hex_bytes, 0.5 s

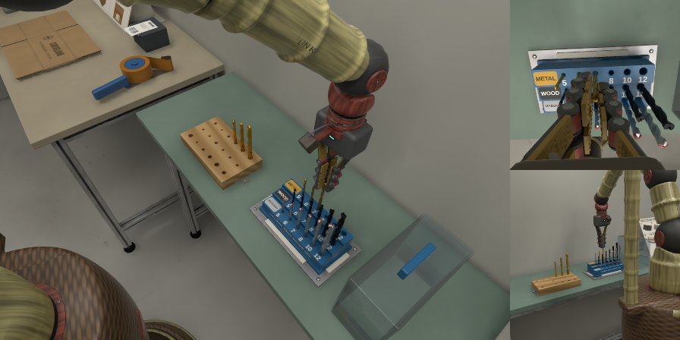R 151 552 421, 0 100 0, 60 0 -80, 5. Camera 1576, -1 77 64, 100 1 0

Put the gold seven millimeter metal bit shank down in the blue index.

80080B8CB800800800FFF
